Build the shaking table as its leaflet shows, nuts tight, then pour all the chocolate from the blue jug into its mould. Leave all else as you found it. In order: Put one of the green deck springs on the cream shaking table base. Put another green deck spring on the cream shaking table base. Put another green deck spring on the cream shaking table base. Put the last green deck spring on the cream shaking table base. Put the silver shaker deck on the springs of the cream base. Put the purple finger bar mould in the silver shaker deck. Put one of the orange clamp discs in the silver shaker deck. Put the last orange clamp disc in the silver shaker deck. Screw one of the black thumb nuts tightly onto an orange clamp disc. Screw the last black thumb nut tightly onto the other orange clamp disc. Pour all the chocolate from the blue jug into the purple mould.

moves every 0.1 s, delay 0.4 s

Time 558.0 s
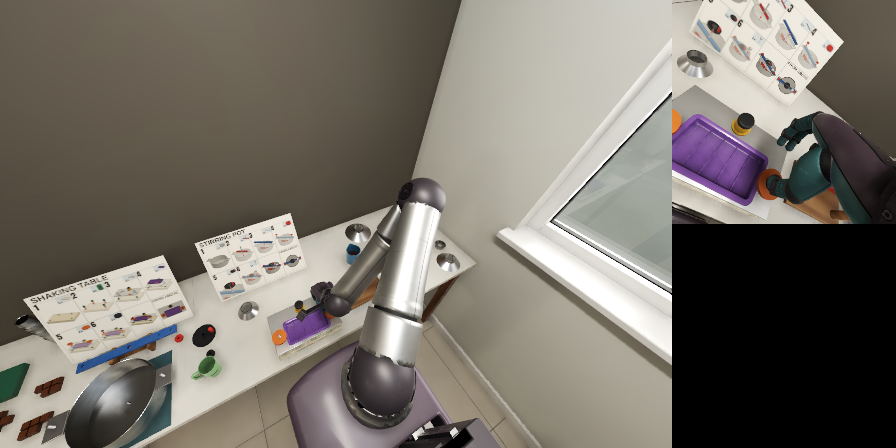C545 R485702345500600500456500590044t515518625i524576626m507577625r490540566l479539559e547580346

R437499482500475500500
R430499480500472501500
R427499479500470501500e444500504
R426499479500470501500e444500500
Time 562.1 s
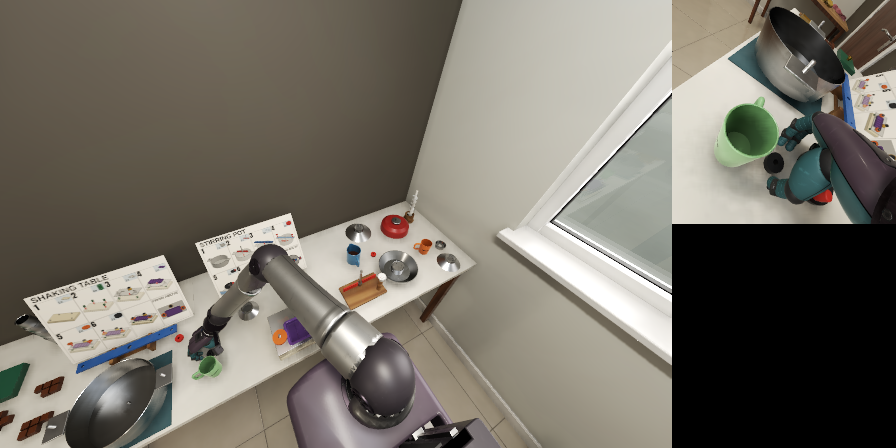C545 R378742315500600499409500459044t515518625i524576626m507577625r490540566l479539559e458623334

Rt500506500i500495500m500495500
hold
Ri500495500m500495500
Rt500505500i500494500m500495500
Rt500505500i500495500m500495500
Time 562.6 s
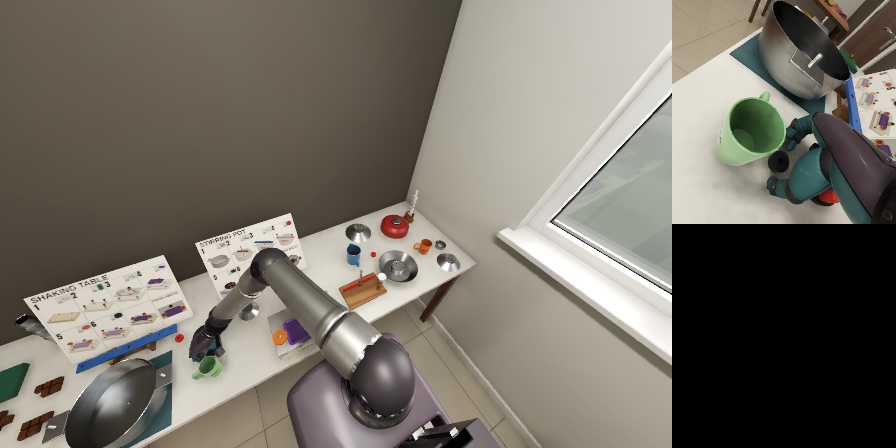C545 R378745315500600499409500459044t515518625i524576626m507577625r490540566l479539559e458625333

Rt500505500i500494500m500495500
Rt500505500i500494500m500495500
Rt500500499i500499500m500495500
Rm500495500
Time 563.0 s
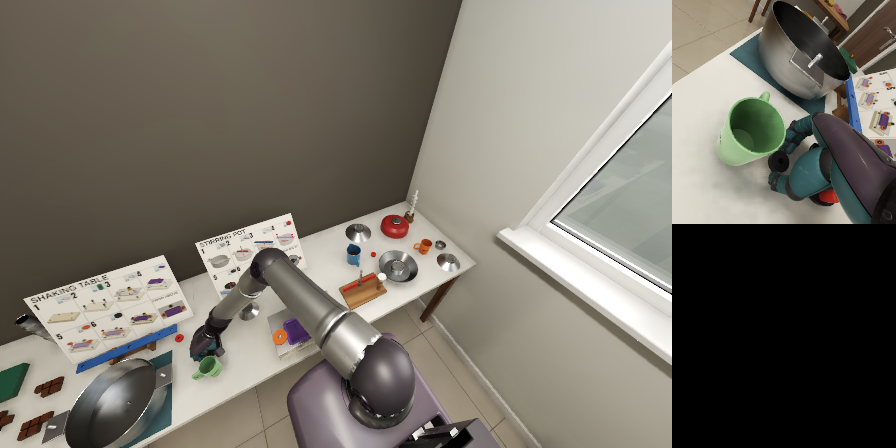C545 R378745315500600499409500459032t515524625i524570626m506571625r490540566l479539559e458625334

Rt501506499i499496499m500499500
Rt501513498i499493499m500498499r500500498l500500498
Rt501512498r500500497l501500497
Rt501512497i499494498m500497498
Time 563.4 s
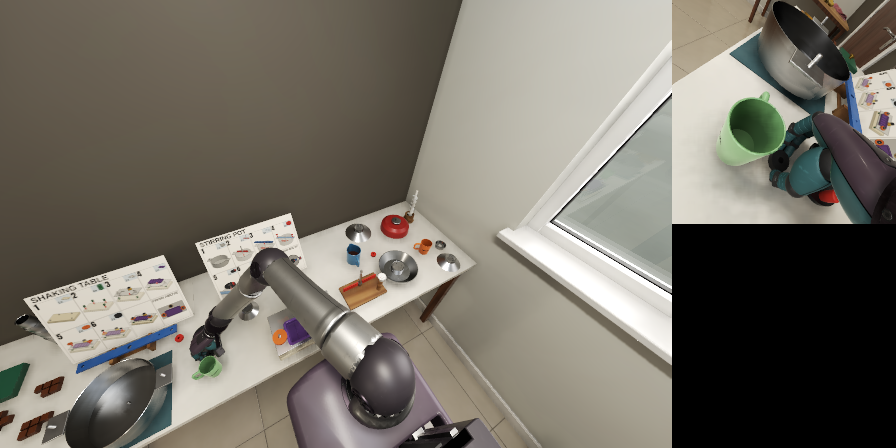C545 R378745315500600499409500459024t514527625i524566626m506565625r490540566l479539559e458625334

R501494500i499493498m499496498r500500497l501501497
R501488500r500500497
R501478500i499492498l500500498
R502469500t501512497r500500497l500500498
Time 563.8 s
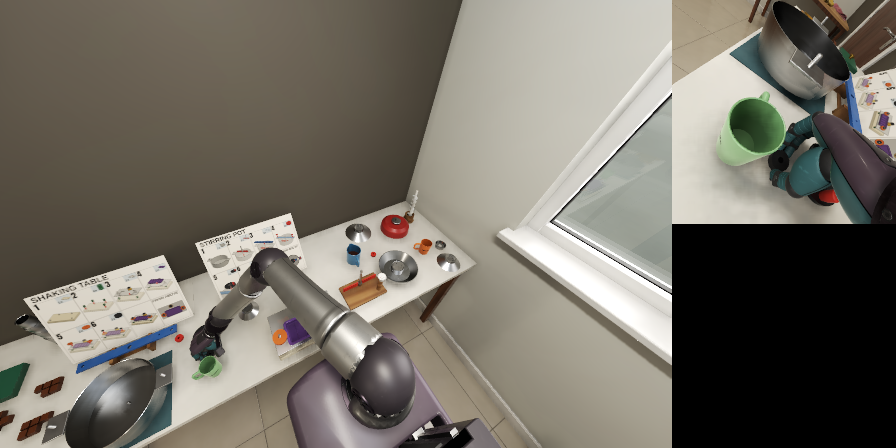C545 R378745315500600499409500459022t515528625i524565626m507565626r490540564l479539558e458625334

R502455500m500495498l500500498
R502444500r500501497l500501498
R505434500500502500500i499491497l500501498
R511429500500506500500t502514496
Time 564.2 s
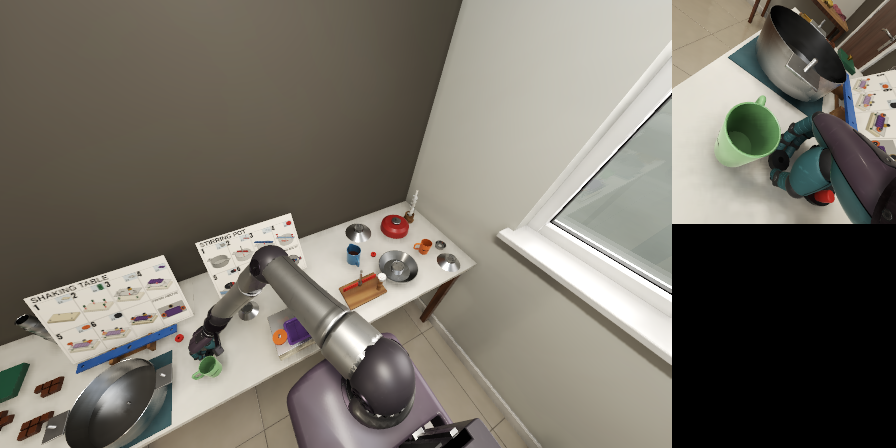C545 R378742315500600499409500459022t515528624i524565626m506565625r490540561l479540555e458622334

R524431502500512500500t502515496i499490497m500494498r499501498l500501499
R538438504500520499500l500501499
R554454507499528499500
R565470509500534500500m500495498r500502499
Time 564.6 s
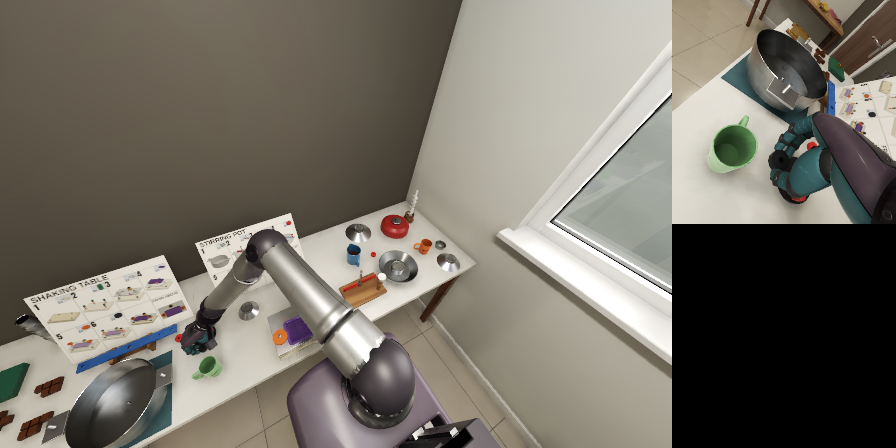C545 R378724315500600500408500460021t514528624i524565626m506564625r490541558l479541552e460606334

R573486510500538500500e547475517
R575496510500540499500e545489521
R577504510500541499500e540500522
R576509510500541499500e533507521
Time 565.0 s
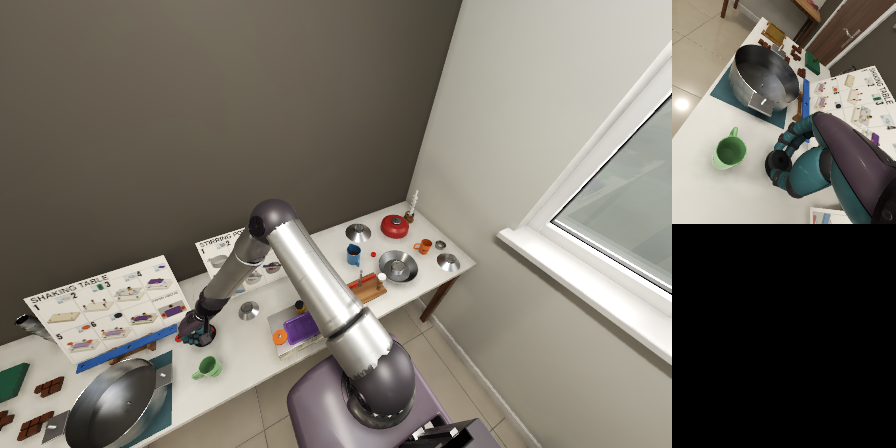C545 R389702317500600500402500480021t514529624i524565626m506564625r490542556l478542551e470582333

R575513509500540500500e526516521
R573517509500539500500e521523522
R568519508500536499500e517528521
R560520508500532499500
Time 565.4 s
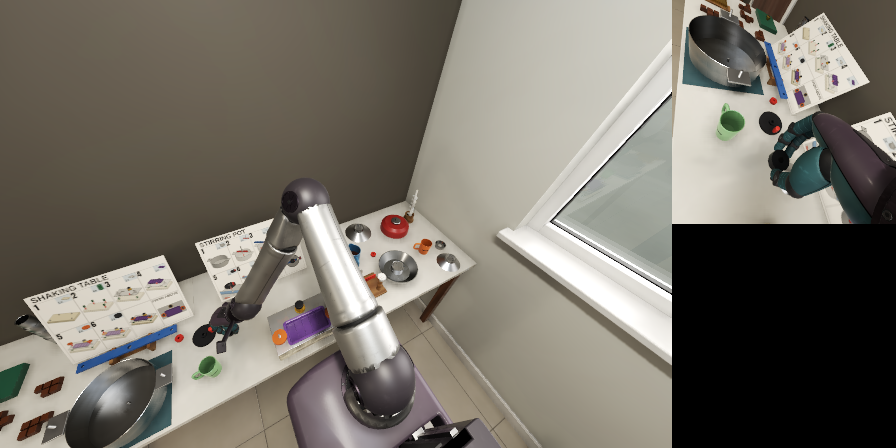C545 R417700321499600500406500533021t514529624i524565626m506564625r490543556l478542551e490576342

R543522505500524499500
R527523503500515499500
R513518501
hold
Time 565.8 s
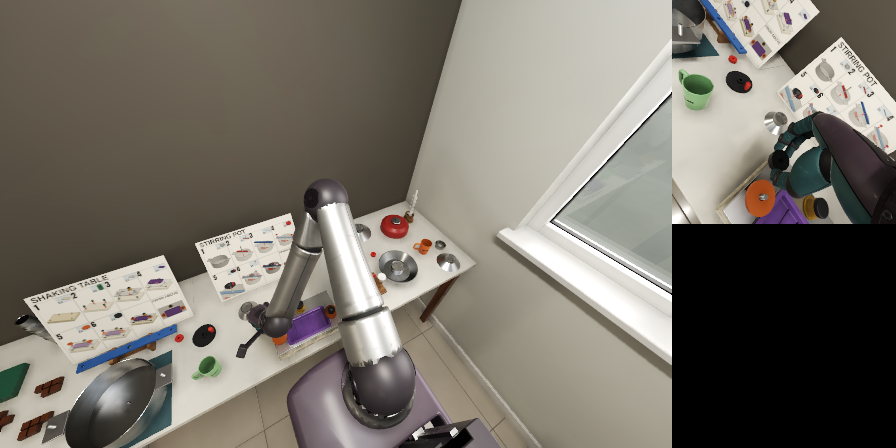C545 R442705324499600499430500571021t514529624i524565626m506564625r490543556l478542551e497585349

R502503499501500500500
hold
hold
hold
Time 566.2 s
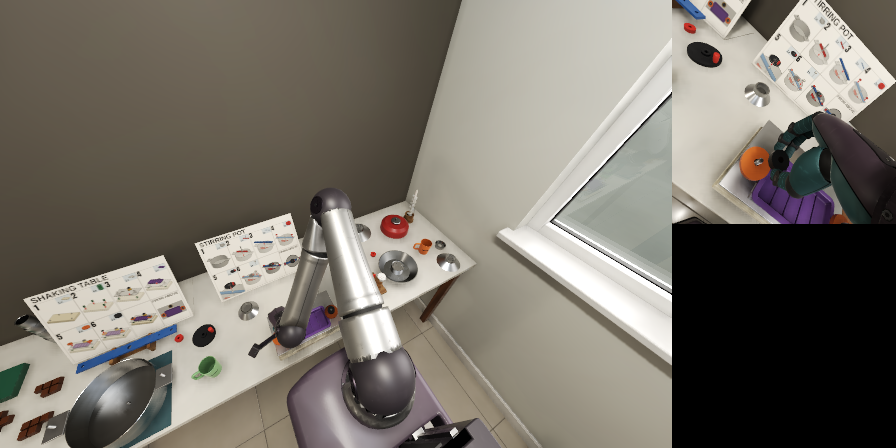C545 R451712325500600499444500583021t514529624i524565626m506564625r490543556l478542551e497592352

R495504496500500501500
R490509493500500502500
R490511493
R494511496500500502500
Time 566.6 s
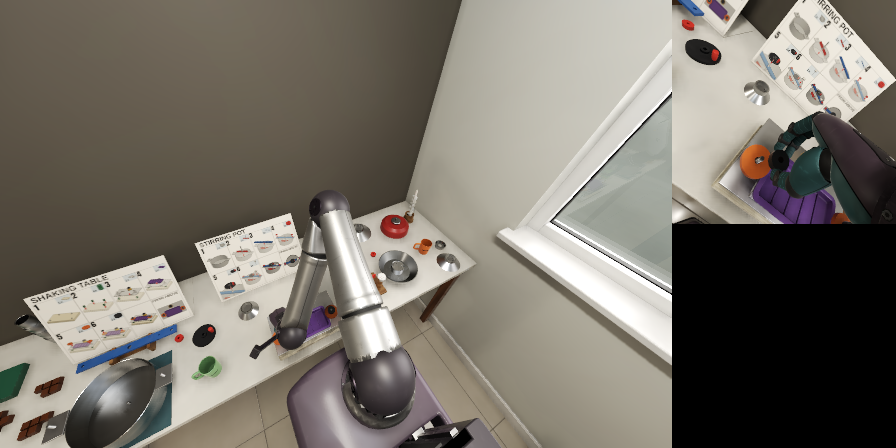C545 R451713325500600500444500583021t514529624i524565626m506564625r490543556l478542551e497593352

R499508499
R501507499
hold
hold
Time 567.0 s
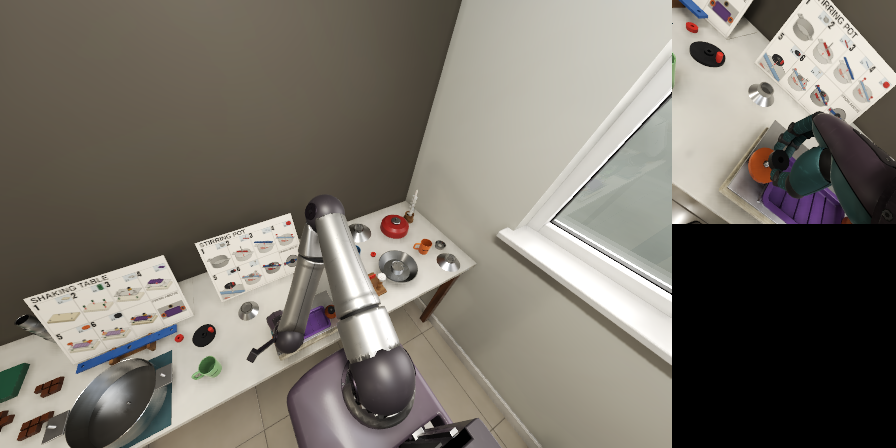C545 R448715324498600500444499583021t514529624i524565626m506564625r490543556l478542551e494597353

R501500500
Rt503515496i498490497
hold
hold
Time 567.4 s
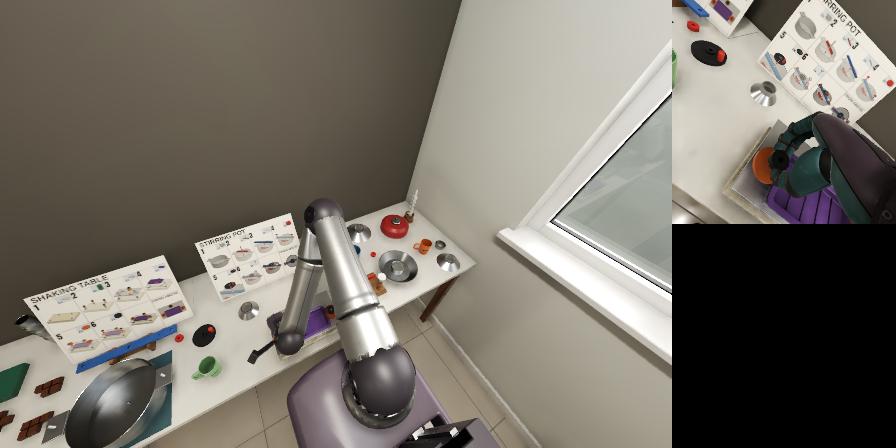C545 R447718323497600500444498583021t514529624i524565626m506564625r490543556l478542551e493600353

Re490493494
Re479485487
Re469478480
Re467478477
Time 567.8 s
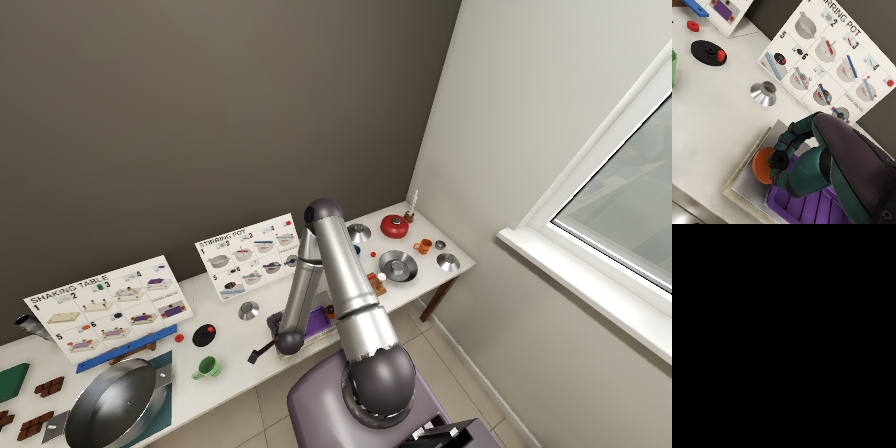C545 R447718324497600500444498583021t515528624i524565626m506564625r490543556l478542551e493600353

R501500499e470482478
R501502499e477490483
R501504500e484497489
R501506500
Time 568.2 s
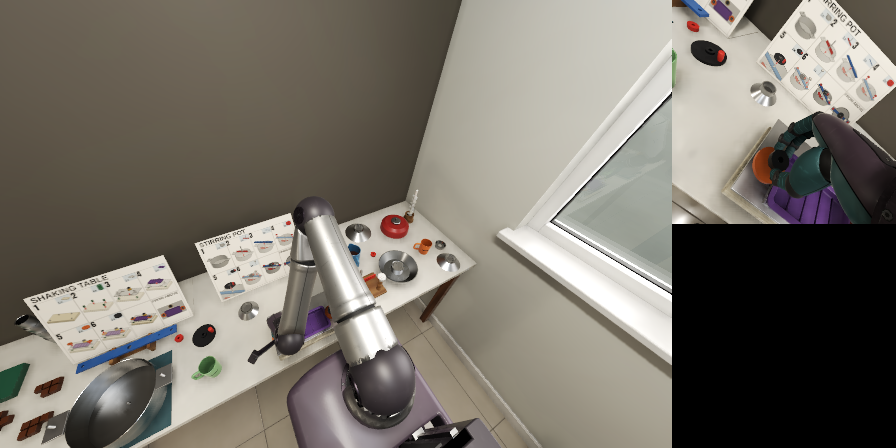C545 R448718324497600500444498583021t515528624i524565626m506564625r490543556l478542551e484594348

R501505500500503500500
R502503499500510500500
R501501499501523500500
R501500499501542500500
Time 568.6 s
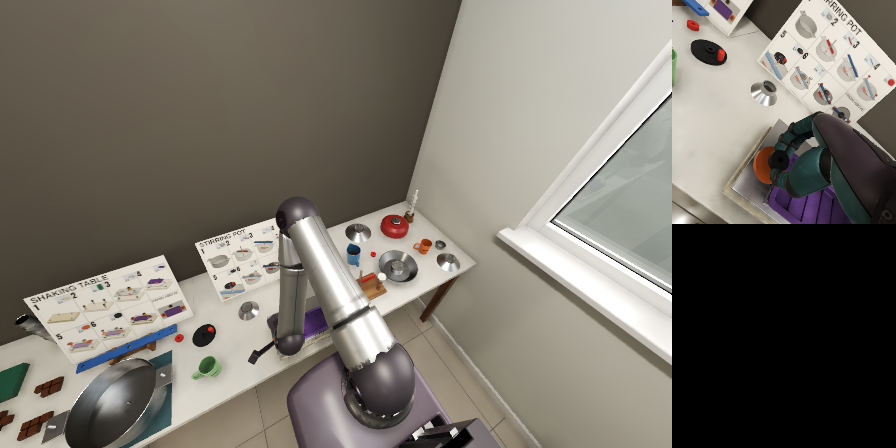C545 R447719324497600500444498583021t515528624i524565626m506564625r490543556l478542551e479591344

R501500500500558500500e484520496
R501500500500567499500
R501500500500570499500e495527504
R501500499500570499500
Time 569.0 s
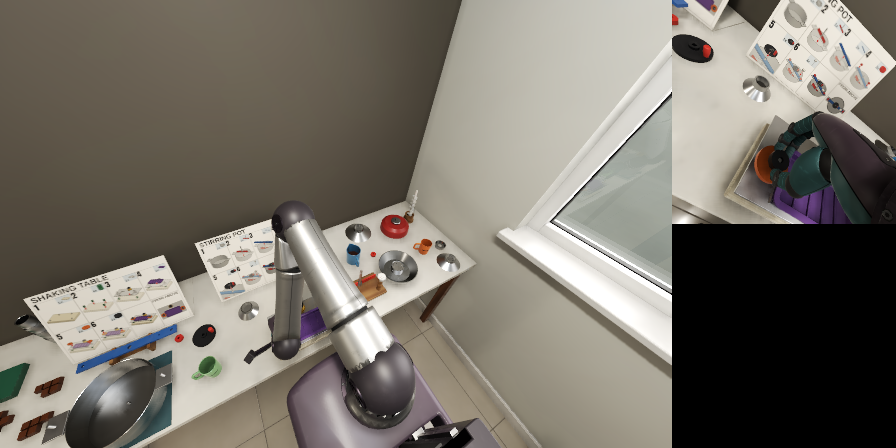C545 R447720324497600501458498591021t514528624i524565625m506564625r490543556l478542551e476594343

R502500499500570499500
R502500500500571499500
R502500500500571500500e515526514
R502500500500571500500
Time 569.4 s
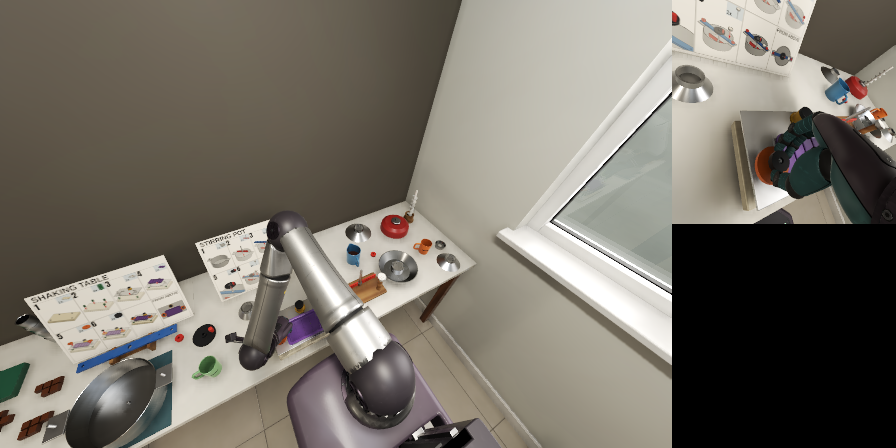C545 R447720324498600503544498590021t513528624i524564625m506563625r490543556l478542551e472603343

R502500500500571500500
R502500501499571500500
R502500501499570500500
R502500501499570500500
